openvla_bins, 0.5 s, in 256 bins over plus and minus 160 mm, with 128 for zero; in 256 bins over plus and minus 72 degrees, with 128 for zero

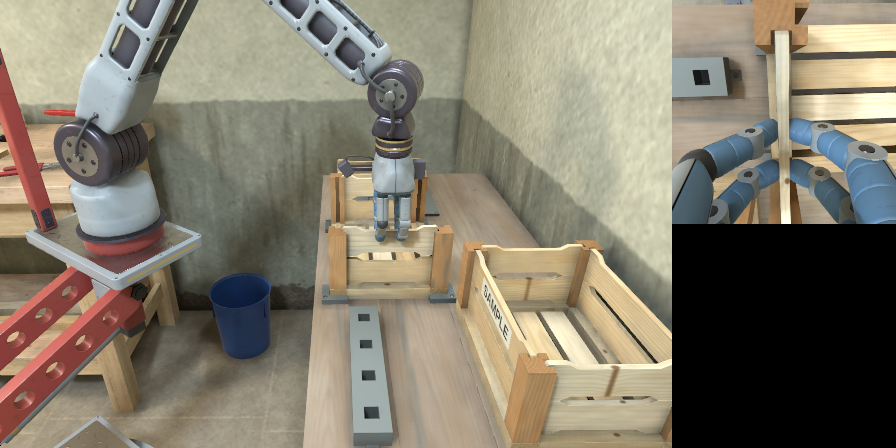R 97 13 831, 2 87 50, 0 -50 87, 3, tips 18 -10 146, 18 9 146, -18 9 146, -18 -10 146. Base. Camera 522, -1 -89 -46

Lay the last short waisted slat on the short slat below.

128 132 130 128 128 128 17 128 118 132 128 142 133 128 143 134 128 113 134 128 128 128
